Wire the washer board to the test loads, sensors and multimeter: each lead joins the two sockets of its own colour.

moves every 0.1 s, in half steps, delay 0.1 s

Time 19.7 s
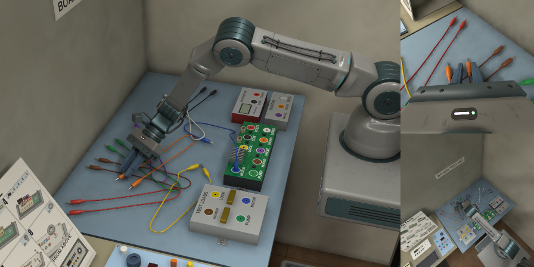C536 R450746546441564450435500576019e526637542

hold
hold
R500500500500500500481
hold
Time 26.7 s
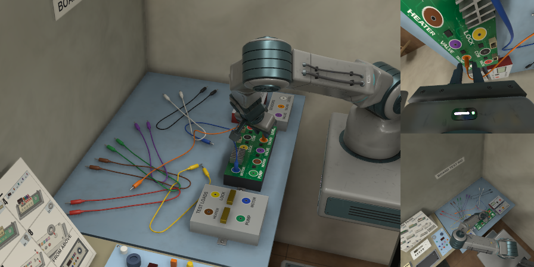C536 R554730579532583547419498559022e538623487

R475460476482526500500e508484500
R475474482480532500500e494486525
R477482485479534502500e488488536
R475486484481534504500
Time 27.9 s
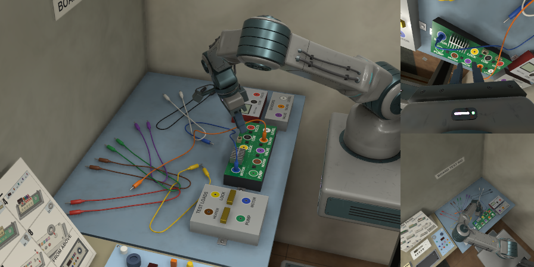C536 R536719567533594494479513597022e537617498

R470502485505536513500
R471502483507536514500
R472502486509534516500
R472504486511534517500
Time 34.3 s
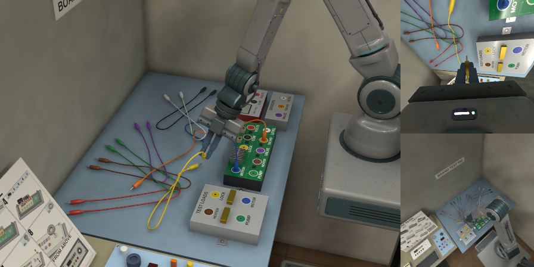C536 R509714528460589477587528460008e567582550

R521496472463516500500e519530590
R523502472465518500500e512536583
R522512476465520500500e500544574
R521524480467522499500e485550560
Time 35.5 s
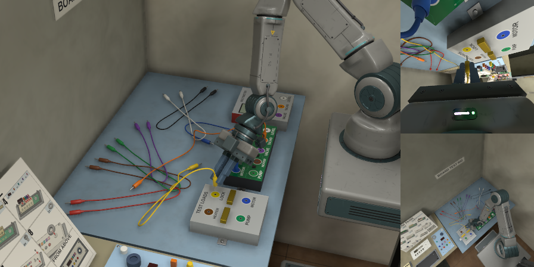C536 R516729519449570450570500429011e559607580

R502512498496500507500
R502524498493500515500
R502522500494500511500
R500512502
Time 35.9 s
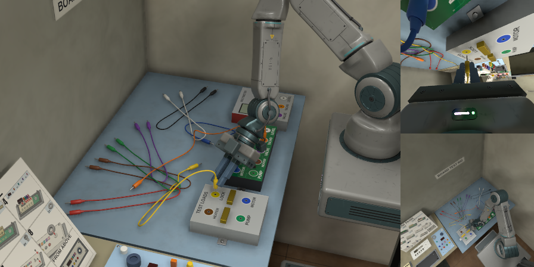C536 R517731518446567449570502429011e558612583

R500508500
R500510500
R500508500
hold
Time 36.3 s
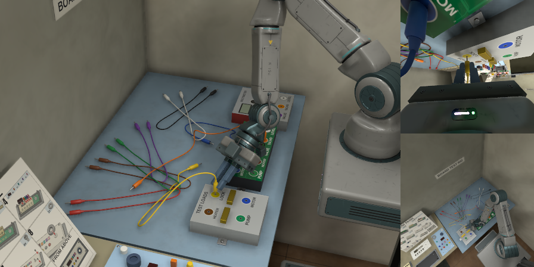C536 R517734518445565448570502429011e556615585

hold
R500510500
R500518500
R500526500
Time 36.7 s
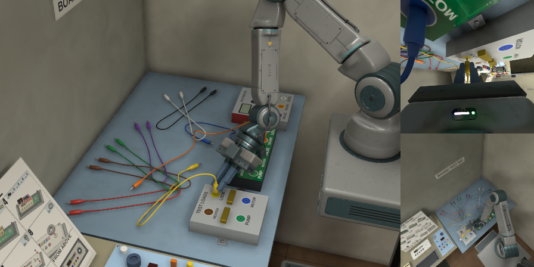C536 R517735518445565448570502429011e556616585

R500528500
R500524500
hold
hold
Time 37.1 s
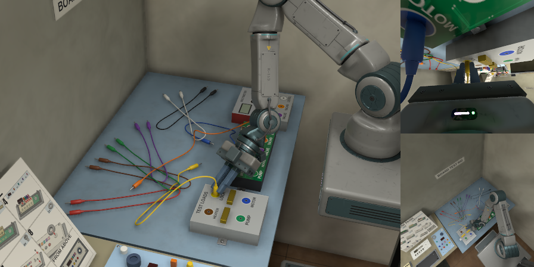C536 R517737518443563447570503429011e555620587

R500508502
R500500502
R500496500
hold
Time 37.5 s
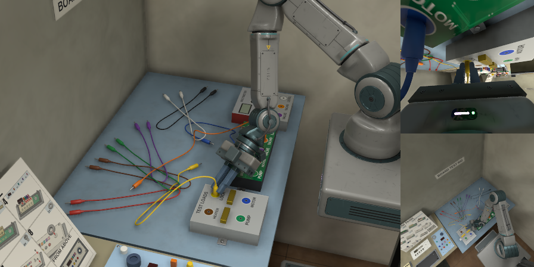C536 R517737518445564447570502429011e555619586

hold
R500496502500500502511
hold
hold
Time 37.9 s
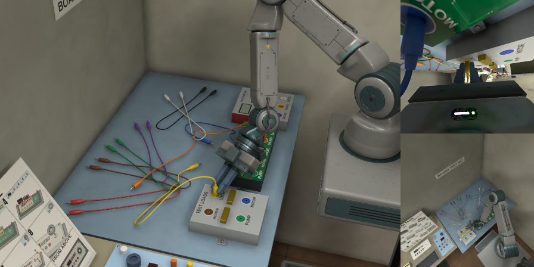C536 R517737518445565448570503429021e555618585

R502500500
R502496500
R507472506
R512446513500500498500
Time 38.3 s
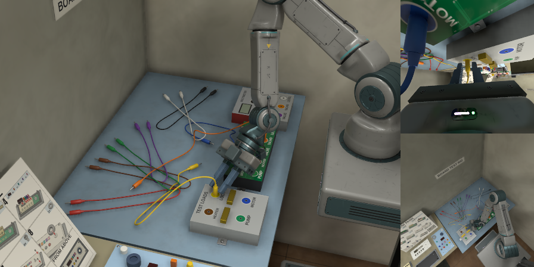C536 R517735519444565448570503429022e555618585

R513440515509500488500
R511448517519500480500
R507462514526500475500
R503474515527500471500
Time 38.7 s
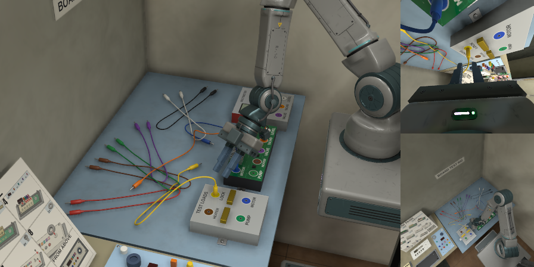C536 R519724522451575454570502429022e564601579

R496484520527502471500
R493492523527502471500
R490498525529502472500
R489500524529502470500
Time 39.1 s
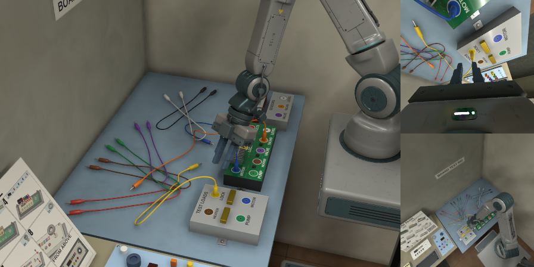C536 R519721526469591472570501428022e568588565

R489504524527502469500
R489506524527502471500
R488508526527502471500
R486508526527502471500
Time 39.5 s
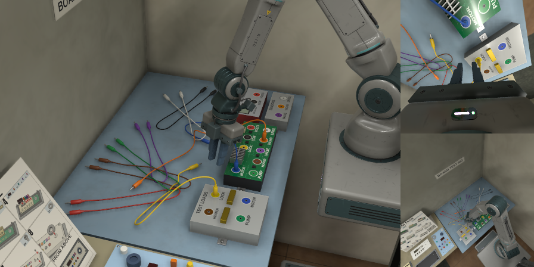C536 R516721532489599491569501428022e563586553

R486508528527502471500
R488510528527502471500
R486510528527504469500
R483512529527504469500
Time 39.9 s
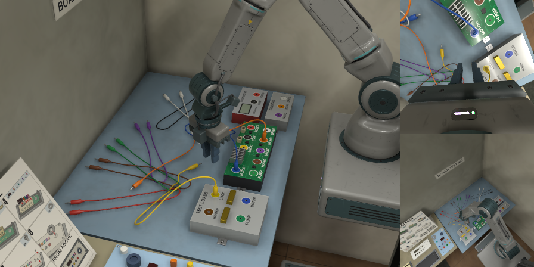C536 R513723538511599511568500427022e554591546

R483512531527504471500
R484514533527504471500
R482516535525506471500
R479518538525506469500
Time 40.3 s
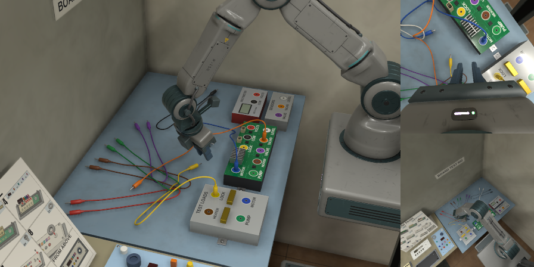C536 R510726544533590529565500424022e543601541

R476520544525506469500
R476526544525508471500
R476540546523510472500
R478550544520510474500
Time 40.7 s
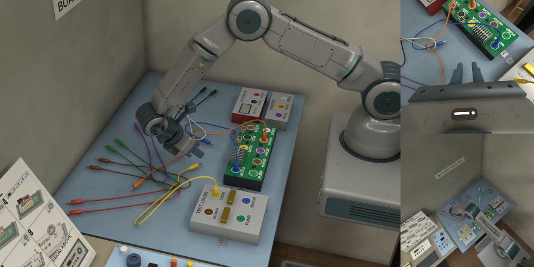C536 R504731553554574541561500420022e532619537

R486554528512508484500
R494550509505504495500
R500530502
hold
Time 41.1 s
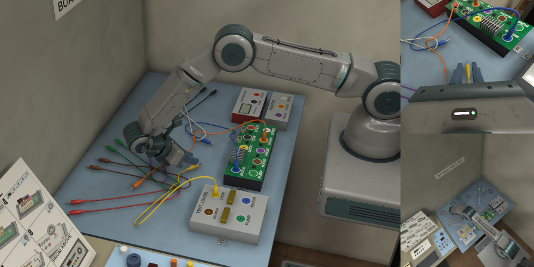C536 R502742558563564543557500418022e525638537

hold
R502498500500500500500
R500502500
R500516500
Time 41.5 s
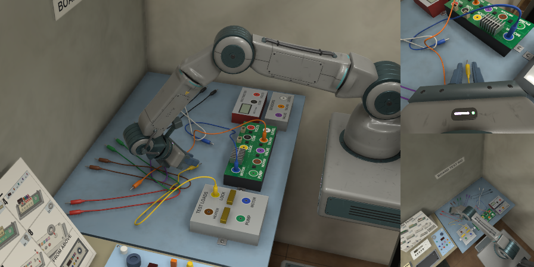C536 R502742558563564543557500418022e524639536

R500530500500498500500
R500530500
R500520500
hold
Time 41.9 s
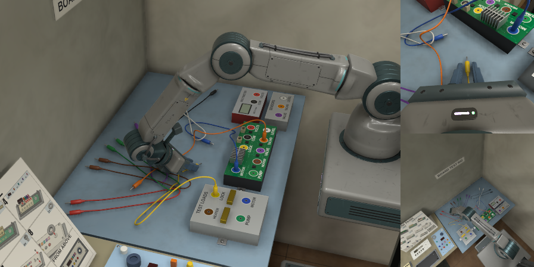C536 R502747558563564544557500418022e523643536

R502504500
R502504500500500500478
hold
hold
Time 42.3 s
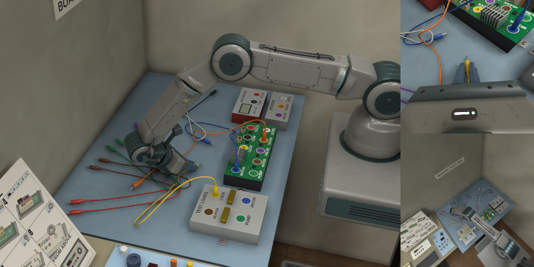C536 R502747558563564544557500418011e523644536

hold
hold
hold
R502480502493492503500
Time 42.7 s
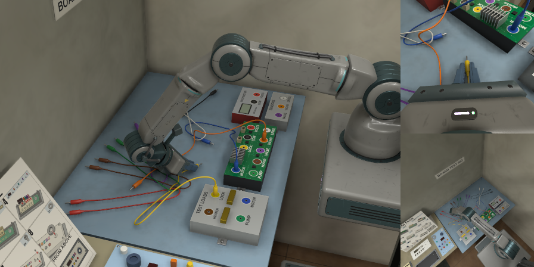C536 R502747558563564544557500418010e523644536

R502458500487486503500
R507450497480480506500
R511460496476476507500
R513464499472474508500
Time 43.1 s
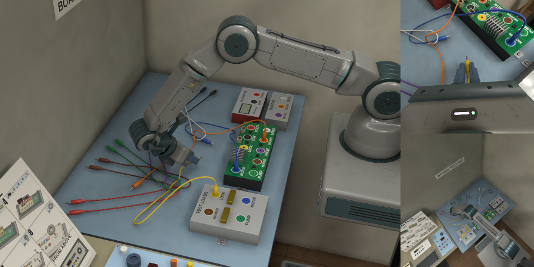C536 R503740558556571543567493426010e526633538

R514466501472474508500
R518468502470476508500e541432546
R522470503470476508500e544438551
R523472505468478507500
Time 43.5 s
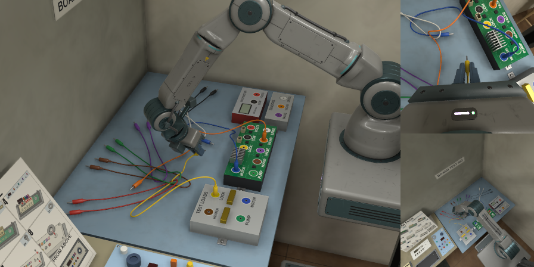C536 R506733558544583536580483442010e534617545

R525474508468480507500
R525476508468480507500
R527478508467480509500
R526478510465480509500
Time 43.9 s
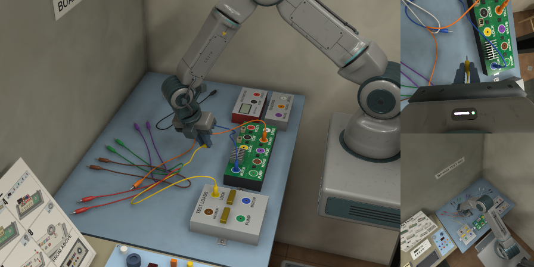C536 R512728559534592521589476461010e544606556

R528480510466482507500
R528482512466482507500
R526482512465482509500
R528482512465480509500
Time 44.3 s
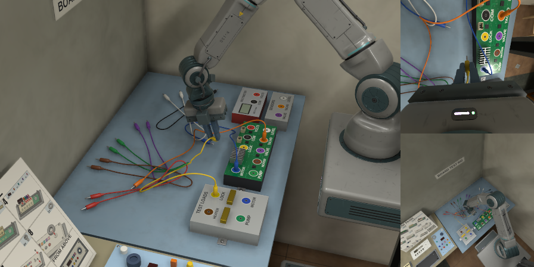C536 R518724562527596502595474480010e556600569

R530484513466480507500
R528484512468480507500e564520580
R528484514468480507500e569532585
R529486517466480507500e571542585
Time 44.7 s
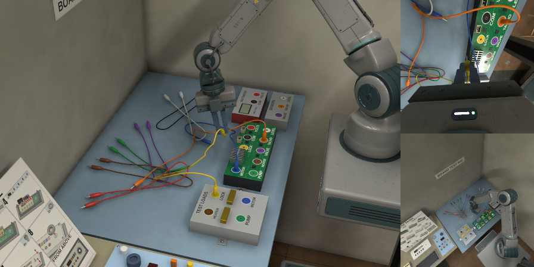C536 R524720564522596481597478501010e570600584

R530486515466478505500e565546576
R530488515468478505500e556544562
R530490515470476506500e548542550
R530492515471474504500
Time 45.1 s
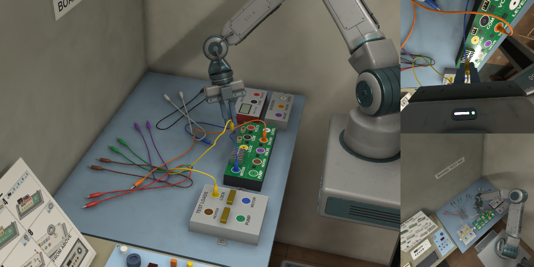C536 R530717567523590462597485521010e584609600

R530496515471474504500
R530504515472472504500
R530512515477470503500
R525530510479470502500
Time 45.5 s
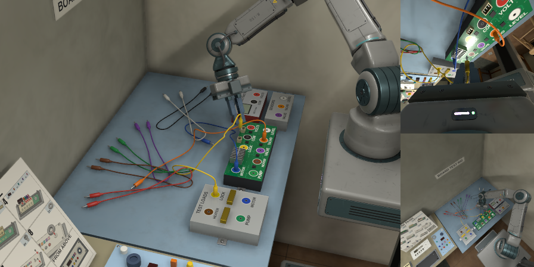C536 R536717571529581449590494543010e591619608

R517546508484474500500
R509554504492484500500
R504550501498494500500
R500530500
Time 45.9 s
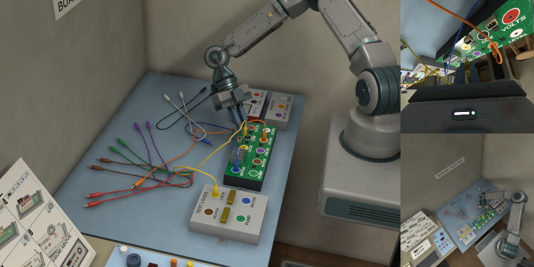C536 R540726572537576447582500557010e590630612

hold
R500500500
hold
R500502500
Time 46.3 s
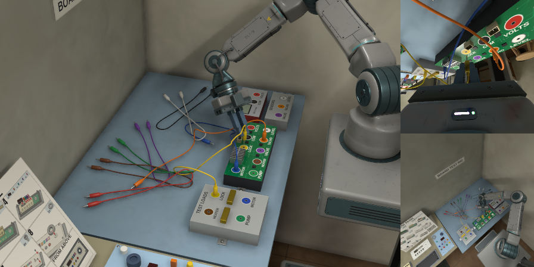C536 R540729572537576447582500557010e588632613

R500508498
R501516496
R501516496
R500512498
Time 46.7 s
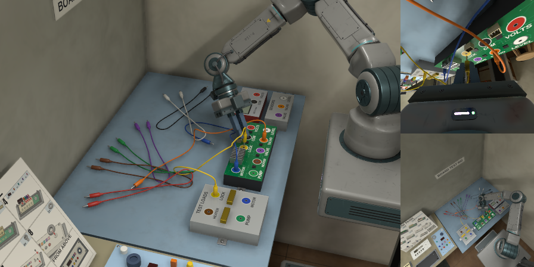C536 R540731571537576447582500557010e588633613

R502510500
R502510500
R500506500
hold
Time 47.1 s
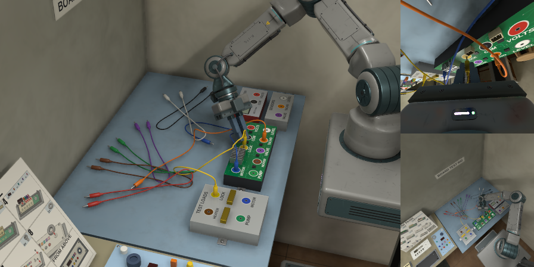C536 R540733571537576447583500557010e587635613

hold
R500510500
R500518500
R500526500
R500528500
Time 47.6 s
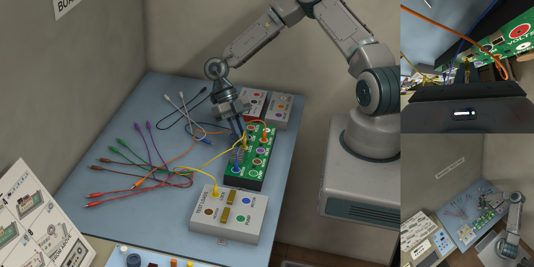C536 R540735571537576447582500557010e587636613

R500524500
hold
hold
R500508500
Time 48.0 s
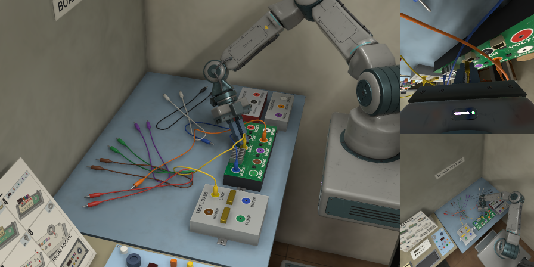C536 R540736571537575446582500557011e586638614

R500498500
hold
R500496500
hold
